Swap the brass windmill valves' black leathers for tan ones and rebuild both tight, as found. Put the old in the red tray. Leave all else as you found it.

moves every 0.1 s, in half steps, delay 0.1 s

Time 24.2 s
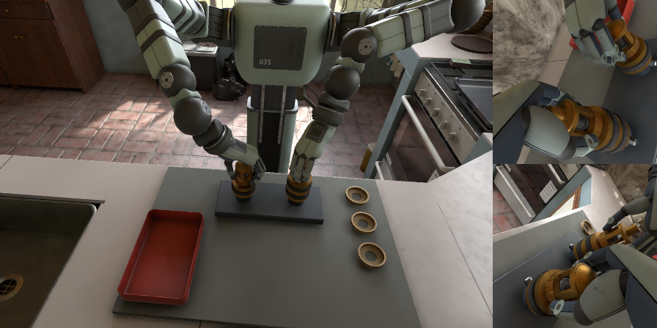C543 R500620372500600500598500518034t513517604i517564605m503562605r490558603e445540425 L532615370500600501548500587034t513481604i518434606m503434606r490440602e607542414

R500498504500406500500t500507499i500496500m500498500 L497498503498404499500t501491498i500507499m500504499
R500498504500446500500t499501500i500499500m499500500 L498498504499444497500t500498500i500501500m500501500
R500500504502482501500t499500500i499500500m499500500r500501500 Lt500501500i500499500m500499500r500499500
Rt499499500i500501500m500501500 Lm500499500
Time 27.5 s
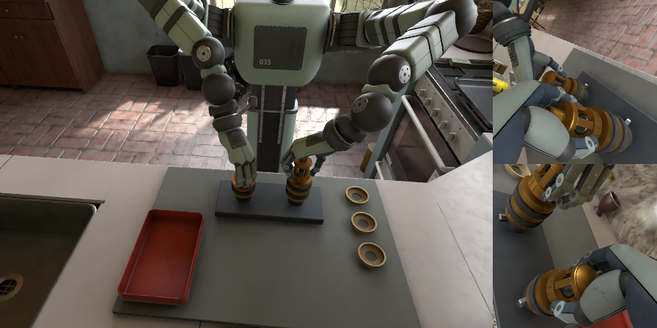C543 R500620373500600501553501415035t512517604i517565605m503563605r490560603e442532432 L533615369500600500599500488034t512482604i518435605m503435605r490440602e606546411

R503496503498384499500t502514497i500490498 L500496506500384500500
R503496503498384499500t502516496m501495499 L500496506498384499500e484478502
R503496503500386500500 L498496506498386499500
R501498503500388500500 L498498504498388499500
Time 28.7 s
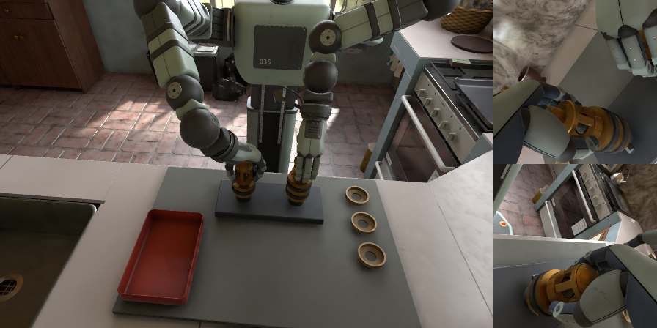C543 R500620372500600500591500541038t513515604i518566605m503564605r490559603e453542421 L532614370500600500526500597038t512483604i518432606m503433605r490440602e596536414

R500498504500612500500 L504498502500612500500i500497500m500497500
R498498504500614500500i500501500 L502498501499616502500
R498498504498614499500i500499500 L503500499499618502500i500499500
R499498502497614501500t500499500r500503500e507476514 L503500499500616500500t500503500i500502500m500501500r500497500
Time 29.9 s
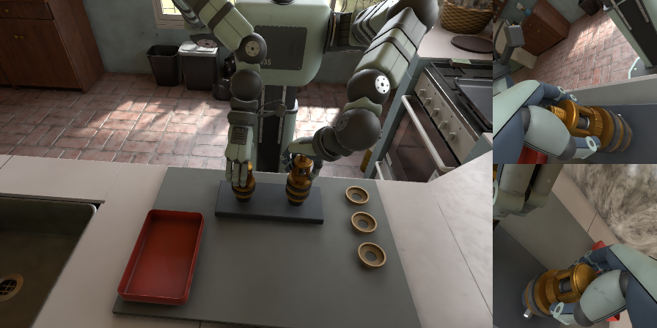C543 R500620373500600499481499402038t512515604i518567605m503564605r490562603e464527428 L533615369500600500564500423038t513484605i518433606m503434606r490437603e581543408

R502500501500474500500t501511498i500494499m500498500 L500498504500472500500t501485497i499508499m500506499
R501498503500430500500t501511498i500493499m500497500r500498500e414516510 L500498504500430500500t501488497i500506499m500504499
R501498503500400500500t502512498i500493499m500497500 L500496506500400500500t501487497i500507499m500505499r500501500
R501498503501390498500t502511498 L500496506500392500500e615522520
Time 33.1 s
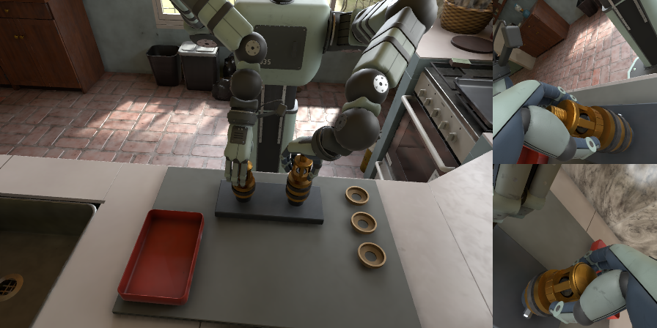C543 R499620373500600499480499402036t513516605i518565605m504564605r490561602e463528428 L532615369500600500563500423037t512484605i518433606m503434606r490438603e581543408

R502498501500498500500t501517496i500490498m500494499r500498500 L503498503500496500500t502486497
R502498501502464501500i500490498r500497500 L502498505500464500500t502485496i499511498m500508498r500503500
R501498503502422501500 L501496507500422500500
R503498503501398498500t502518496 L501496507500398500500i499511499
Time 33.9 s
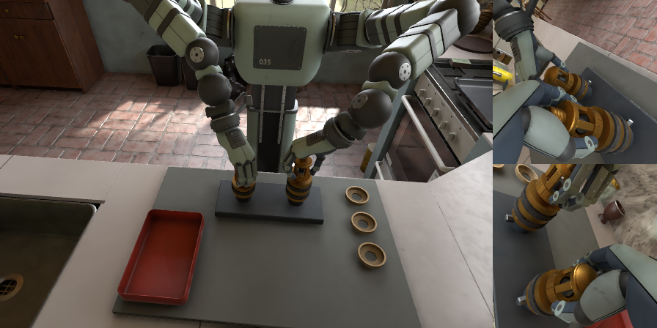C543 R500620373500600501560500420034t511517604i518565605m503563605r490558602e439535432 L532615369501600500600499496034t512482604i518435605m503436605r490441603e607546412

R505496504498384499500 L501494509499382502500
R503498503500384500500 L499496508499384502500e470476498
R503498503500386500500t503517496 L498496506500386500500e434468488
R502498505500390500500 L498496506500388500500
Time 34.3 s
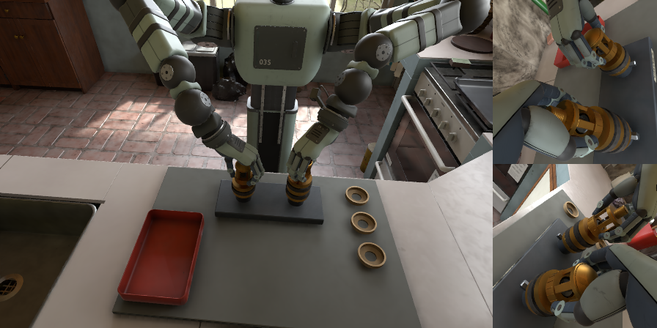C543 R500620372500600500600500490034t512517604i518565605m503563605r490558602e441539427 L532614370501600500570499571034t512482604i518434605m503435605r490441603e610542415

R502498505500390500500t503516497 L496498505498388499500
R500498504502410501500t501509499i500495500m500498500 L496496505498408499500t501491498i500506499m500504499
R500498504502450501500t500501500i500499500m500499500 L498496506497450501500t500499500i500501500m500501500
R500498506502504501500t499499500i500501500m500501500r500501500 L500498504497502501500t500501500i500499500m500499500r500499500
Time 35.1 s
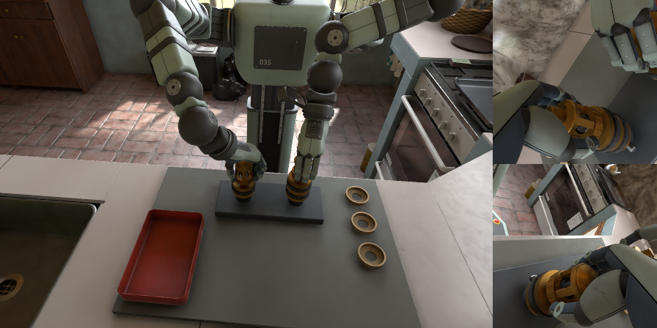C543 R500620372500600500594500534038t512514605i518566605m503564605r490559602e451541422 L532614370500600501533499594038t512484604i518432606m502433605r490440603e598537414

R500498504500612500500t501497500i500502500 L504498502499614502500
R499498502498614499500t500498500i500501500m500502500 L504498500499616502500i500498500m501497500
R499498502498616499500t500498500i500499500r500504500 L503498499499618502500t500502500i500501500m501499500r500499500
R499498502499614502500t500499500r500505500 L503500499500616500500t500503500i500502500m501501500r500496500
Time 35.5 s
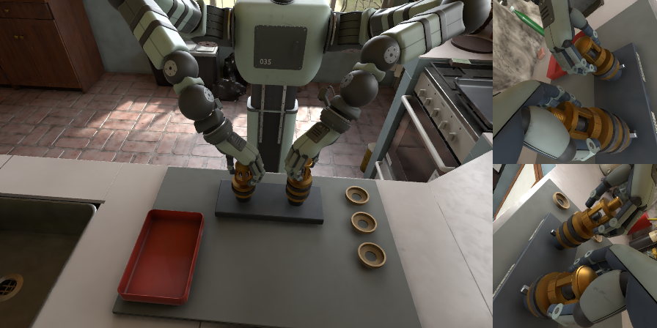C543 R500620373500600501589500455044t512511605i518568605m503567605r490563602e437538431 L533614370500600500591500542043t512486604i518429606m502430605r490436603e612544415

R499498502499612502500 L501500498500614500500i500503500m500503500r500495500
R500498500497612501500t500503500i500498500m501498500r500497500 L500500500500610500500t501497500i500501500m500502500r500503500
R500500500498610499500t500506500i500499500m501495500r500495500e608472474 L500502500499610502500t501495500i500504500m500505500
R502500501498602499500i499500500 L499500502499602502500i500505500m500505500
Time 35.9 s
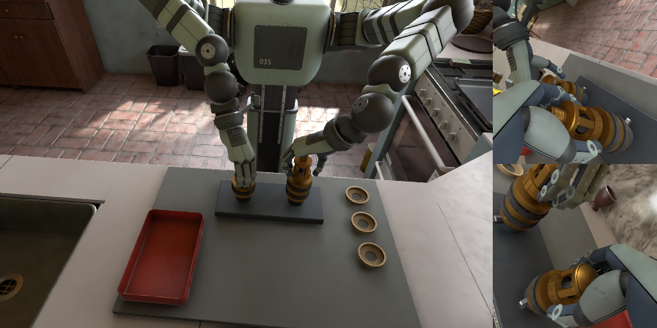C543 R500620373500600501529501404044t512511605i518567605m503567605r490567602e447531431 L533614369500600500593500462043t512488604i518432606m503432606r490433603e598543410

R500498500497568501500t500501500i500499500m500499500 L499500502500566500500t500499500i500501500m500501500r500501499
R501498503t501506499i500495500m500499500r500497500 L501498503501526498500t500496499i500502499m500500499
R501498503500506500500t501513498i500492499m500497499 L502498505501506498500t500490498i499505499m500502499
R501500503500496500500t502518496i500490498m500496498 L500498504500494500500t501484497i499509499m501504499
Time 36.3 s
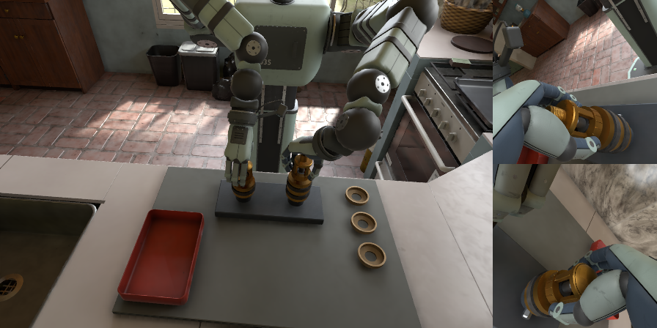C543 R500620373500600499480499402038t512514605i517566605m504564605r490562602e463528428 L533614369500600500563500423038t513484604i518433605m503433606r490438602e581543408

R501498503500458500500t502516496 L500498504500456500500t501486497m501505499
R501498503502416501500t502517496i500489498m500494499r500498500e396520515 L501498507500416500500t501484497i500510499m500506499r500502500
R501496503501394498500 L499496508500394500500m500507499r500503500
R503496503501390498500 L499496508500390500500t502484497e610522522
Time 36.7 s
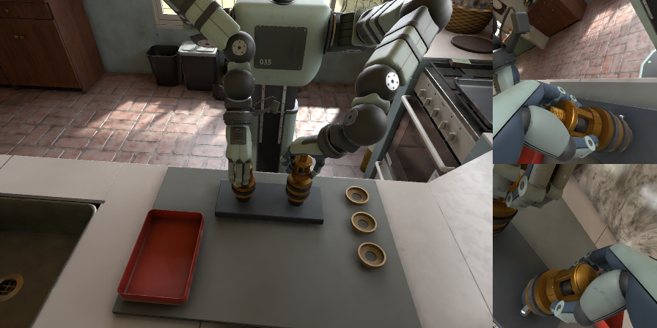C543 R500620373499600500508500400035t512517604i518565605m503564605r490560602e453529429 L533614369500600500583500444035t512482604i518434605m503434605r490438602e592543409

R503496503500386500500 L500496506500390500500t503483496e590520524
R505496504500384500500 L500496504500386500500
R503496503501384498500 L500496504500384500500
R503496503501384498500 L500496504498384499500
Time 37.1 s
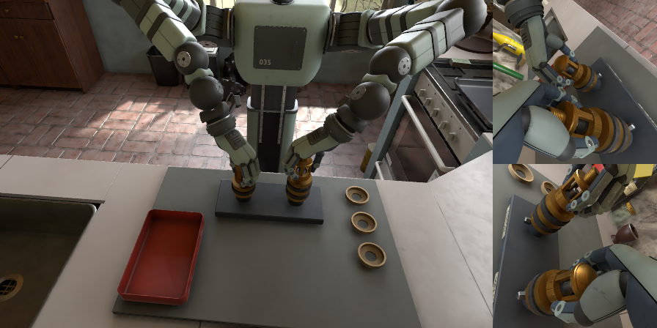C543 R500620372500600500578500437035t512517604i518565605m503563605r490558602e437537432 L532614370501600501598499521034t512482604i518435605m503435605r490440602e611545414

R503496503500384500500 L498496504498386499500e463472495
R502496505500386500500 L498498504498388499500
R502498505500388500500 L499498502500388500500
R500498504500390500500 L497498501500388500500t503485496
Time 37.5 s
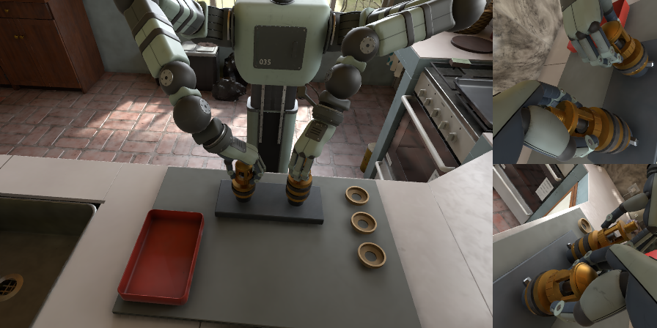C543 R500619372500600500599500514035t512516604i518565605m503563605r490558602e446541424 L532614370500600501552499586034t513482604i518435605m503434606r490440602e605540414

R500498504500418500500t500508499i500495500m500498500 L499498502498414499500t501493499i499505500m500503500
R500498504502460501500t499500500i499500500m500501500 L499498502498458499500t499500500i499500500m500499500
R500498506502516501500t500499500i500501500r500501500 L503498503500516500500t499500500i500499500r500499500
R500498506499570502500t500499500 L505498504500568500500t499500500m500499500
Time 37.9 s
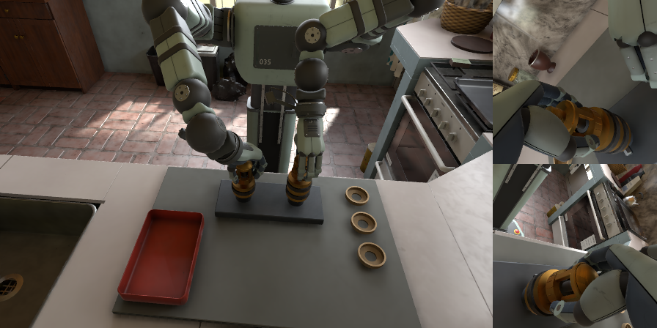C543 R500619372501600500575499566036t512516604i518566605m503564605r490558602e460544418 L531614370500600500497500600036t513483604i518434606m503434606r490440602e585534413

R500496504499600502500t501499500i500501500m500501500r500502500 L505498504500600500500t499500500i501499500m500499500r500498500
R502496505500610500500t500498500i500502500m500502500r500503500e411488543 L503498503500610500500t500501500i500499500m500498500r500497500
R502498505500610500500t501497500i500503500m500503500r500504500 L503498503499612502500t500503500i500498500m500497500r500496500
R498498504498612499500i500501500 L502498501499614502500i500497500
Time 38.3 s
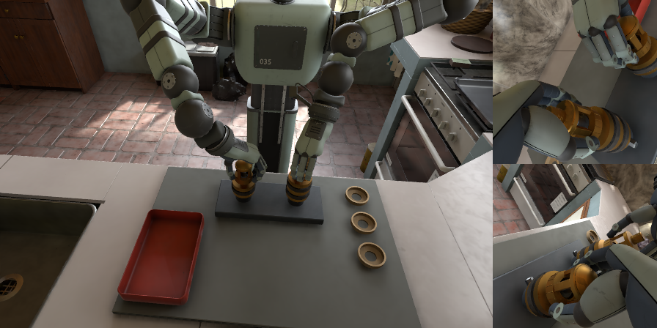C543 R500619372500600501599500510040t512513605i518567605m503565605r490560602e445541425 L532614370501600500554499584039t512483605i518432606m503432606r489439602e605539415

R498498504498614499500 L503498499499616502500i500498500m500499500
R498498504498616499500t500499500i500499500m500501500r500504500 L503498499499616502500t500502500i500500499r500498500
R499498502499614502500r500505500e524474504 L501498498500616500500t500503500i500502500m500502500r500497500
R500500500499612502500 L500500500500614500500i500503500r500497500
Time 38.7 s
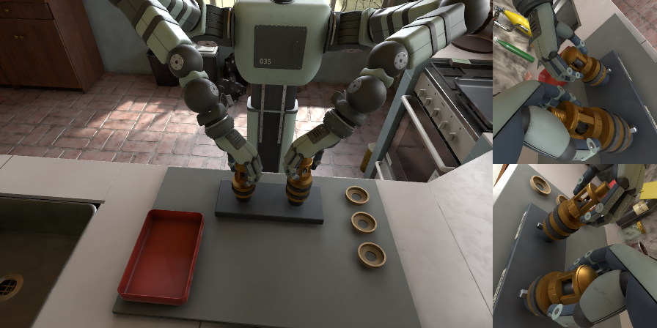C543 R500619373500600500576500434044t512511604i518568605m503567605r490564602e437537432 L533614370500600500598500518043t512486605i518430605m503430606r489435602e610544414

R501500498498610499500t500504500i500497500m500497500r500496500 L500500500502612501500t500497500i499503500m500503499r500503500
R500500500498610499500t500506500i500499500m500495500r500495500 L500502500502610501500t500495500i499505500m500506499r500505500
R502498501497598501500m500495500 L499500502500596500500i500505500
R502498501497560501500t500502500i500498500m501500500r500497500 L501498503500558500500t500499500i500501500m501500500
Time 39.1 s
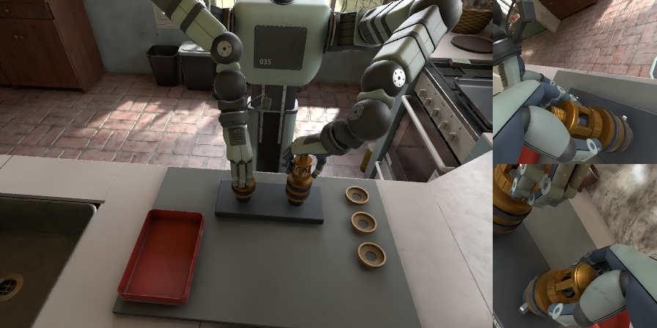C543 R500620373501600500506500400039t512514605i518566605m503565605r490564602e453530429 L533614369500600500581500441040t512486605i518432605m503433605r489436602e590543409

Rt502508499i500495500m500500499 L503498503t501495499i500503500m501500500
R501498503500506500500t503514497i500491499m500498499 Lt501488497i500506499m500502499
R501498503502490501500t502510498i500494499m500498499 L500500504500488500500t501485497i500510499m500505499
R501498503502448501500t501508499m500497500r500498500 L500498504500448500500
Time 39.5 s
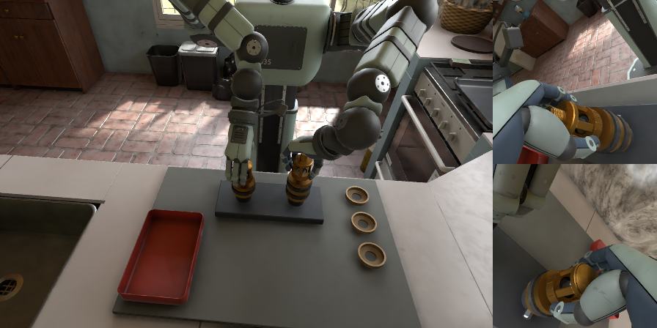C543 R500620373500600499479499402036t512516604i518565605m503564605r490561602e463528427 L533614369500600500563500422036t513483604i518434605m504434605r490438602e581543408

R501498503500410500500t501509499i500493499m500496500e388524519 L500496506500410500500t501485496i499511498m500507499r500502500
R499496502500392500500t501512498i500492499 L500496506500394500500t501484496r500503500
R499496502501390498500 L500496506500390500500e606522522
R501496503501386498500t500511498m501496499 L500496506500388500500t502484496
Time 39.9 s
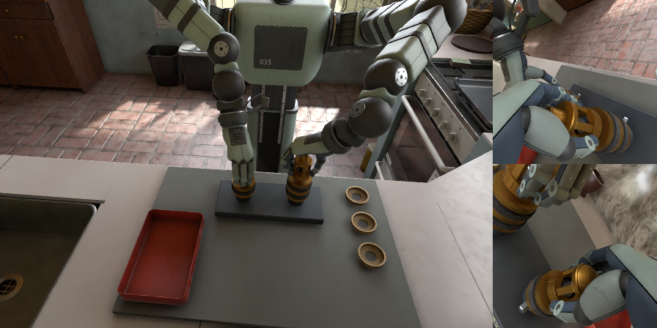C543 R500620373500600500531500405035t513516604i518565605m503564605r490559602e445532431 L533614369500600500594500465034t512482604i518435605m503435605r490440602e599543410

R501496503500384500500t500513497i499491499 L500496504500386500500
R501496503498382499500t500515497m501495499 L500496504500384500500
R502496501498384499500t500517496i499490498 L500496504498384499500e491480505
R502498501500386500500 L498496504498386499500
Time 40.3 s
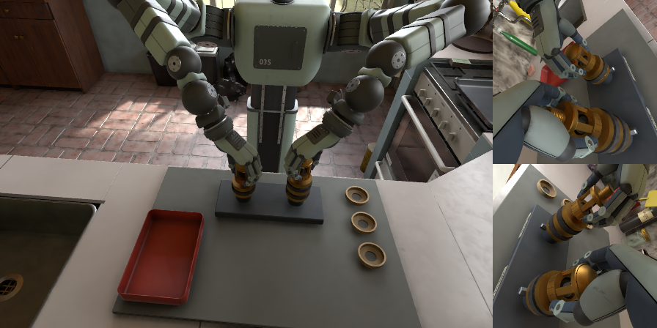C543 R500619373500600500591500458035t513516604i518564605m503564605r490559602e437539431 L532614370500600501590500544034t512482604i518435605m503435605r490441602e612544415

R502498501500388500500t500516496 L499498502500388500500
R504498502500388500500 L499498502500388500500
R504498502500392500500t499514497i500491499 L499498502501392498500t502487498i499509499e369466487
R504498502502426501500t500506499i500496499m500498499 L499498502499424497500t501495499i500504499m500503499
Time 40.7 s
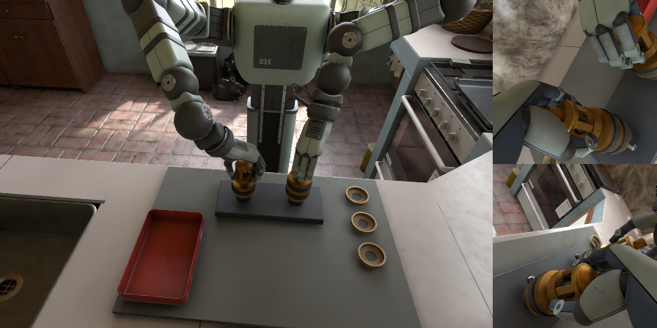C543 R500619372501600500593499537035t514517604i518565605m503564605r490559602e450542422 L532614370499600501530500595034t512481604i518435605m503434605r490441602e598536414

R503498503501466503500t500499500i499500500m500500499 L501498503498464499500t499500500i500499500m500499500
Ri499500500m500501500r500501500 Lr500499500
Rt500499500i500501500r500502500 Lt500500499i500499500m500499500r500498500
R503498503500502500500t500499500m500501500 Lt500501500i500499500m500499500
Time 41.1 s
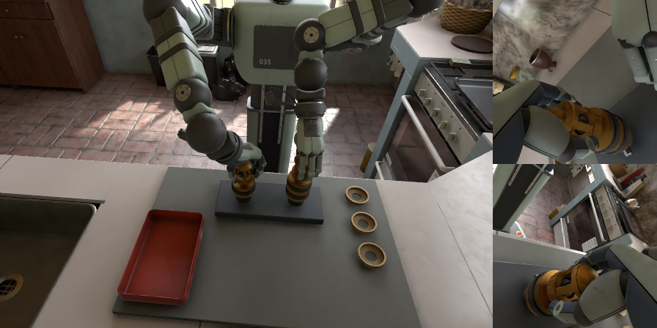C543 R500619372500600500575500566038t513515604i517566605m503565605r490559602e460544418 L531614370500600500496500600037t512483604i518433605m503433605r490441602e585534413

Rt500498500i500503500m500502500r500503500 Lt500502500i500498500m500498500r500497500
R501500503500504500500t500497500i500503500m500503500r500503500 L501498503500502500500t500503500i500498500m500497500
R501500503500536500500t500498500i500502500 L501498503500536500500t500502500m500499500r500498500
R500498504500578500500t500498500i500499500r500504500 L503498503500578500500t500504500i499500500m500501500r500495500
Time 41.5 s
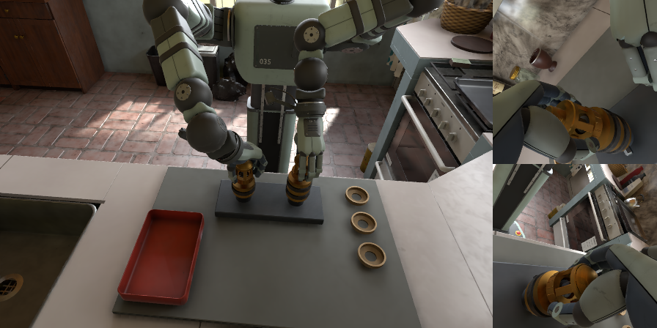C543 R500619372500600501576499565042t513513605i518568605m503567605r490562602e460544418 L532614370500600500497500600041t512485604i518431605m503431605r489438602e585534413

R500496506500602500500r500505500 L505498504500604500500i500501500r500495500
R501496507499608502500i500499500e412490546 L505498504500610500500i500502500e611552509
R500498504499612502500t499500500 L504498502499614502500r500498500
R499498502498614499500 L503498499499616502500
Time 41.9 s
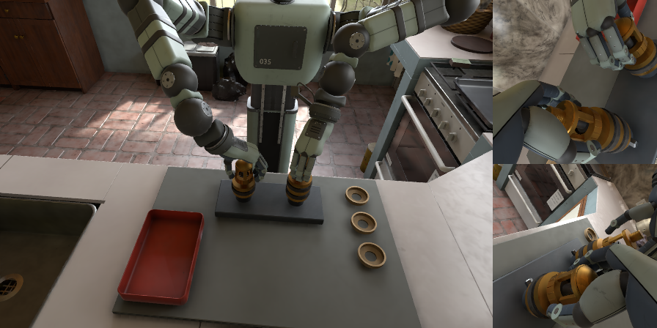C543 R500619373500600501600500507044t513511605i518568605m503568605r490567602e444541425 L532614370501600500557499582044t512488604i518431605m503432605r489433602e606540415

R499498502498614499500 L503498499499616502500
R497498503500614500500 L502498501500616500500
R499498502498614499500 L502498501500614500500
R500500500497612501500e563466485 L500500500499612502500
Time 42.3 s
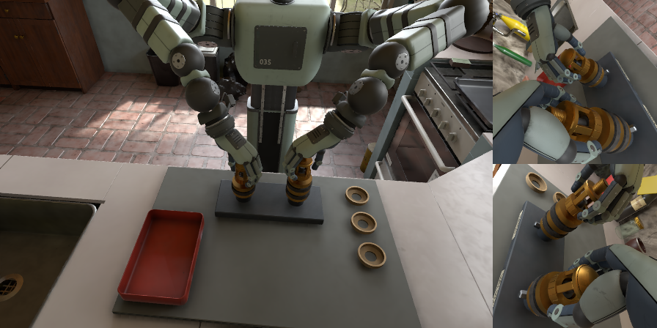C543 R500619373500600501573501432044t512511605i518568605m503568605r490568602e436537432 L533614370501600500599499514044t512489604i518432605m503432605r489432602e610545414

R500500500497610501500t500504500i500496500m500496500r500497500 L500502500502612501500t501497500m500504500r500503500
R500500500500610500500t500505500i500499500m500495500r500495500 L500502500502610501500t501495500m500505500r500505500
R500498500498592499500t500505500m500495500r500495500 L499498502500590500500m500505500
R502498501497550501500t500502500i500498500m500499500r500496500 L500498504500548500500t500499500i500501500m501501500r500504500
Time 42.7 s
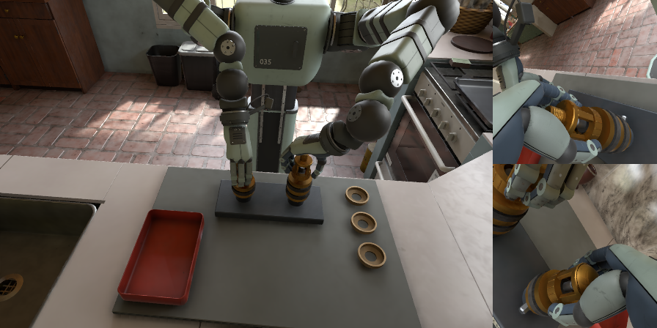C543 R500620373500600500502500400039t512514605i518566605m503565605r490566602e454530429 L533614369500600500579500438041t512487604i518432605m503434605r489435602e589543408

R503498503499518502500t501508499i500494500m500499500r500496500 L502498505500516500500t500496500i500504500m501501499
Rt501514497i500491499m500497499 Lt501490499i499508500m501503499
R504498502500480500500t501509498i500495499m500499499 L503500503500480500500
R502498501500438500500t501510498i499492499m500497499r500498500 L502498505500438500500t501490498i500508499m500506499r500501500
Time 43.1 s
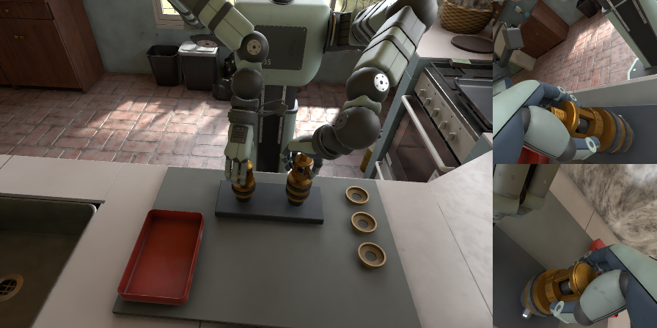C543 R500619373500600500479500402035t512517604i518565605m503563605r490561602e462529427 L532614369500600500563500422036t512483604i518434605m503434605r489438602e581543408

R501498503503404499500t502511498i499491499m500496499r500498500e383528521 L502498505500404500500t501489498i500508499r500503500e613516510
R503498503501390498500 L501496507500390500500t502487498i500509499m500507499
R503496503500388500500t502512498 L502496505501388498500t503485497i499509499
R503496503500386500500t503514497i500490498 L502496505500386500500t503484496i499510498
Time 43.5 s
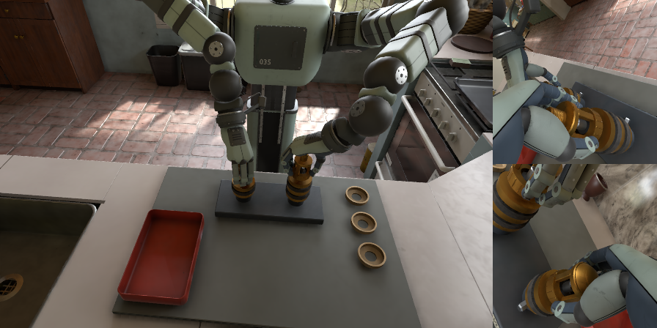C543 R500619373500600501536500407034t511517604i517565605m503563605r490558602e443533431 L532614369500600500595500469035t511483604i518435606m503435605r489441602e601545410

R503496503500386500500t503516497i500489498m501496499 L501496507500386500500
R503498503499386497500m501495499 L501496507499386502500e521496513
R503498503499386497500 L500498506500388500500
R503498503500386500500 L500498506500388500500
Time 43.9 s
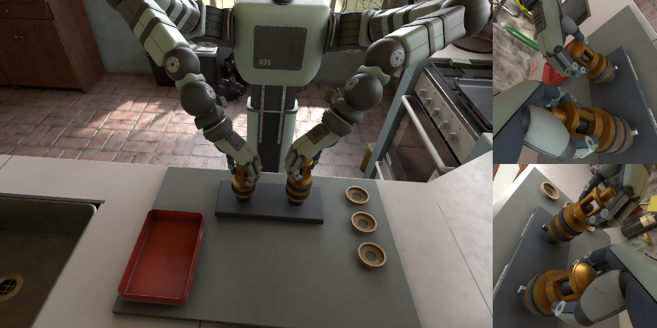C543 R500619372500600500592500462034t511517604i518564605m503562605r490558602e437539430 L532614370500600501588499548034t512482604i518434605m503435606r489441602e612545415

R502498505500388500500 L498498506498388499500
R502498505500388500500 L498498504498386499500e381460483
R500498504500408500500t502514497i500490498m500497499 L497498503498406499500
R500498504502450501500t502513497i500491498 L498498504498448499500
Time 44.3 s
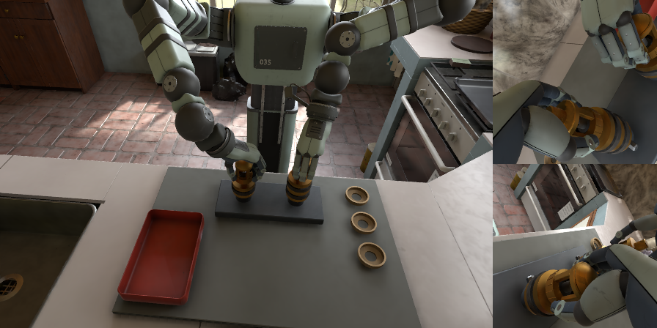C543 R500619372501600500591499541034t512517604i518564605m503562605r490558602e451542421 L532614370500600500526500596034t513482604i518434605m503435606r489441602e597537413

Lt500488498i500509499
Lt500490498i500508499m501506498
Rt503516496i499489498m500496499
R500494504 L498496504m500505499
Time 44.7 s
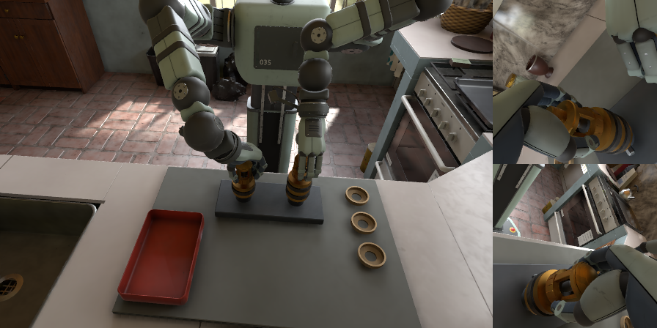C543 R500619372500600501580499560034t512517604i518564605m503562605r490558602e458544418 L532614370500600500504500600035t513483604i518434605m503435606r489441602e589535413

R500490504 L498490504
R500486504 L500486506
R500484506 L500484504
R500486504 L500488504t500488498m501506499
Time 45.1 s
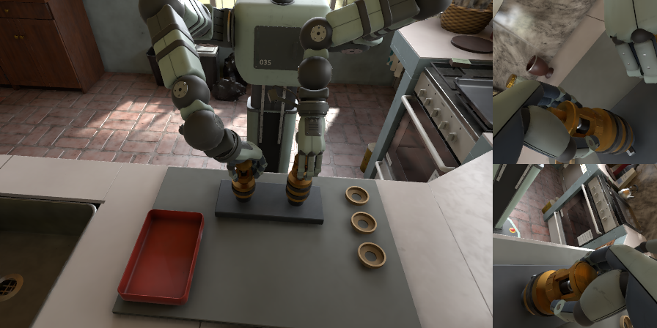C543 R500618372500600501580499560034t513517604i517565605m503562605r490558602e458544419 L532613370500600500504500600035t513483604i518435605m503435606r489441602e589534413

Lt501486497i499509498
R501494503t500516496 Lt501484496i499510498m501507498
L499496502
hold
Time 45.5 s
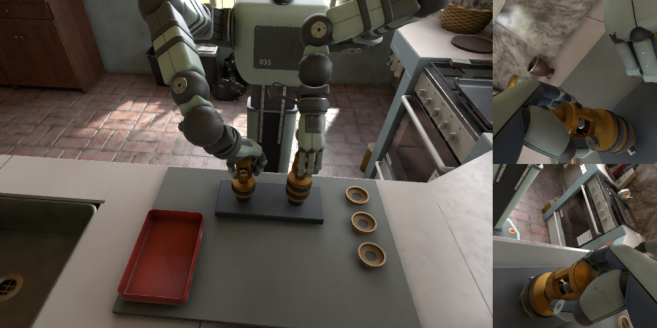C543 R500617372500600501580499560034t513517604i517565605m503562605r490558602e457543419 L532611370500600500504500600035t513483604i518435605m503435606r489441602e589534414

R499496502 L501494503
R500494500 L501492498
R500486500 L502484496
R502472501 L501470498
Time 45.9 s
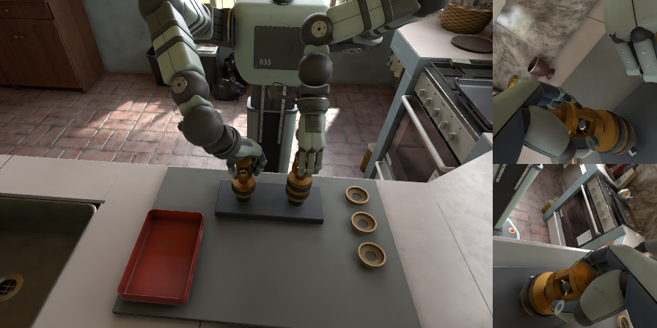C543 R500616372500600501580499560033t512517604i517565605m503562605r490558602e457543419 L532611370500600500504500600035t513483604i518435605m503436605r489441602e589534414

R499462502 L500460500
R496458505 L500460500500504500500
R490464509500508500500 L500470494500512500500
R480480511500520500500 L502488484500524500500
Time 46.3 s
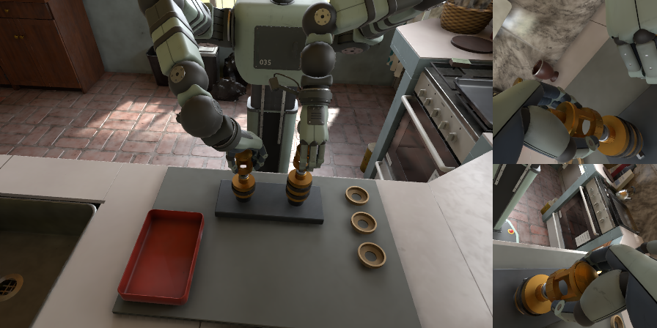C543 R500610372500600501580499560033t512517604i517565605m503562605r490558602e457540420 L531604369500600500505500600035t513483604i518435605m503436605r489441602e590531416

R474496511500530500500 L501502477500532500500
R471506512500534500500 L502508475500532500500
R470508514500534500500 L501510477500530500500
R468508515500532500500 L500512478500528500500
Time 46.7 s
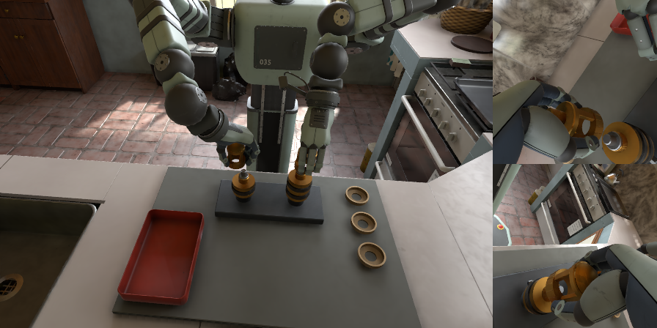C543 R495609373500600501590499544033t512517604i517565605m503562605r490558602e450537425 L532604364500600500525500597035t513483604i518435605m503436605r489441602e596533415

R470510516500528500500e457504519 L501516481499526502500e521532485
R475512513500524500500e462508514 L500520485499522502500
R476518512499524502500 L501526481499522502500
R474526511499528502500 L501536477500526500500
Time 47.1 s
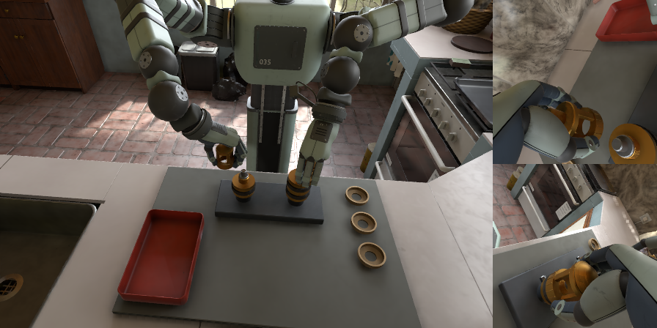C543 R489611376501600501597499524033t512517604i517565605m503562605r490558602e440537430 L532608359500600500542500591035t513483604i518435605m503436605r489441602e600539413

R470534514500532500500 L502540475500530500500
R468538515500536500500 L501540477500532500500
R465540516500536500500 L501540477497534501500
R464540518498536499500 L503544473497538501500
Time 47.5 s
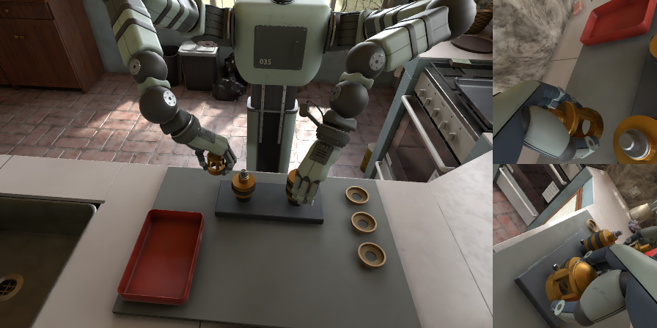C543 R482619377500600501600500501033t512517604i517565605m503562605r490558602e432539434 L532616354500600501560499580034t513483604i518435605m503436605r489441602e602545410

R465542516500536500500 L502548470499538502500
R465542516500536500500 L502550468500538500500
R465542516500536500500 L502550468500540500500
R465540516500538500500 L502550468499540502500
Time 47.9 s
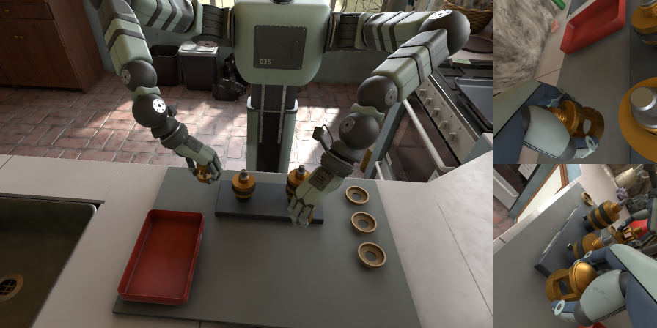C543 R475628380500600500597500475033t512517604i517565605m503562605r490558602e424543439 L532627347500600500579500561034t513483604i518435605m503436605r489441602e601553407

R468538515500534500500 L503546473499536502500
R475530513499528502500 L503536477500528500500
R483520510499518502500t500515497i500488498 L500524485498520499500
R491512505 L500516494
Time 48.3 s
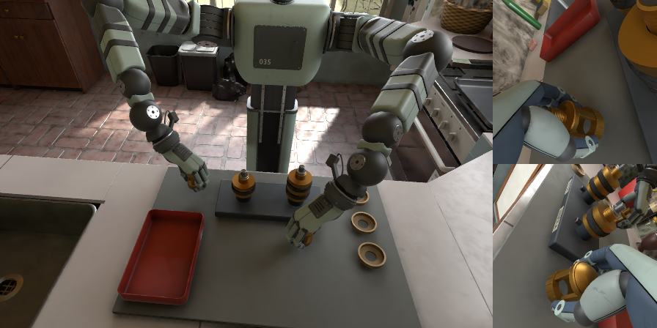C543 R468637383500600500588500453033t512517604i517565605m503562605r490558602e418548444 L532637341500600500592500539034t513483604i518435605m503436605r489441602e594561403

R498508504500502500500 L500510500
R501508503 L499508502
R501508503 L499508502
R499508502t502515497i500490498 L499508502
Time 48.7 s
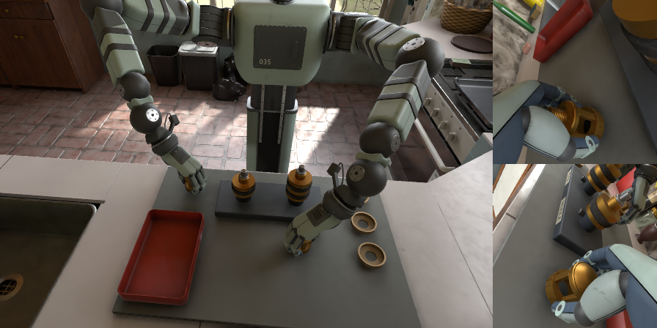C543 R467639383500600500586500449034t511517604i518564605m503562605r490558602e417549444 L532640340500600500594500535034t513483604i518435605m503436605r489441602e592564402

R499506502t501508499i500494500m500498500 L499506502t500491498i500505499m500503499
R501502503t500501500i500499500m500499500 L501502503t500499500i500501500m500501500
Rt500499500i500501500m500501500r500501500 Lt500501500i500499500m500499500r500499500
Li500499500m500499500
